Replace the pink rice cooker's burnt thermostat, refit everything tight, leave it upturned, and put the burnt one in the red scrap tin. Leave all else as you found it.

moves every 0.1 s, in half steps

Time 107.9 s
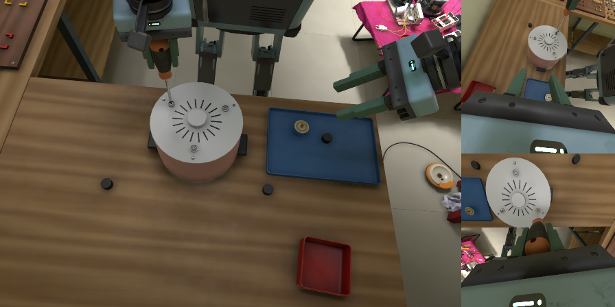C566 R476614346500600499404500473032e403553367 L552603323429571504506500600046e651578368

R498506500502388500500
R498506500502388500500e496522492
R498506500502390500500
R498506500500388500500
R500506500500388500500e496518494
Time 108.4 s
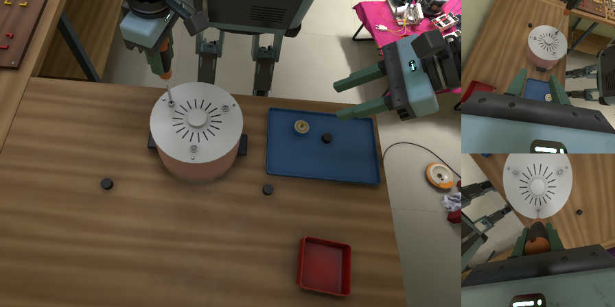C566 R476614346500600499475499403032e402559365 L552603323429571504506500600046e651578368

R500506500502390500500
R500506500502390500500
R500506500500394500500e498514496
R498506502500392500500e496506500
R498506500500390500500
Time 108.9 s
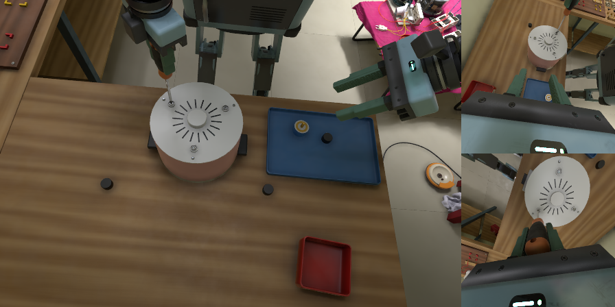C566 R476613346500600499570499428032e401562364 L552603323429571504506500600046e651578368

R500506500502390500500e500516494
R500506500502388500500
R500506500500388500500
R500506500500388500500e500524492
R500506500500402500500
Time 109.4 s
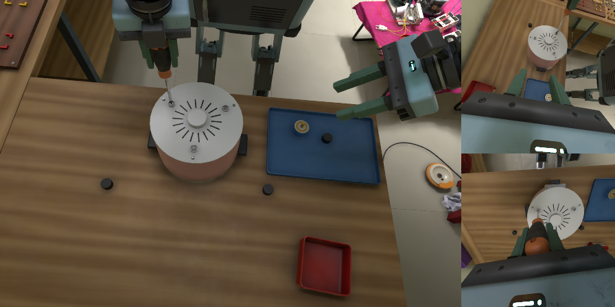C566 R476613346500600499597500523032e401567362 L552603323429571504506500600046e651578368

R500506500500422500500
R500506500500452500500e500508498
hold
hold
hold
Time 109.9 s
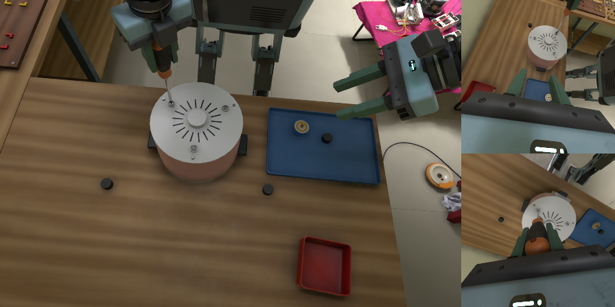C566 R476613346500600499582500557032e401568361 L552603323429571504506500600046e651578368

R500496500502498500500
R500488500502504500500
R500488500500530500500
R500494500500558500500
R500498502500584500500e496480508
